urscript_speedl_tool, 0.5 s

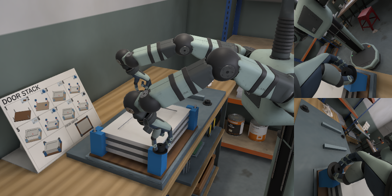R -6 554 1333, -2 100 2, 97 2 25, 25, tips 15 20 104, 21 58 106, 5 57 104, -9 36 47. L 66 559 865, 0 100 0, -88 0 -47, 25, tips 14 -18 105, 20 -55 105, 5 -56 104, -9 -37 47. Base. Camera 716, 1 41 91, 100 -3 0

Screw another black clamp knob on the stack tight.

speedl(in_tool([0.003, 0.001, 0.002, 0.00, 0.00, 1.38]), a=5) # right
rq_move(218) # right
set_thumb([0.003, -0.016, 0.004]) # right
set_index([0.003, 0.012, 0.003]) # right
set_middle([0.001, 0.008, 0.003]) # right
set_ring([0.000, 0.000, 0.000]) # right
speedl(in_tool([-0.003, 0.000, 0.001, 0.00, 0.01, 1.45]), a=5) # left
rq_move(218) # left
set_thumb([0.000, 0.023, 0.006]) # left
set_index([0.000, -0.002, 0.001]) # left
set_middle([0.000, -0.008, 0.003]) # left
set_ring([0.000, 0.000, 0.000]) # left
set_base([0.000, 0.000, 0.002])
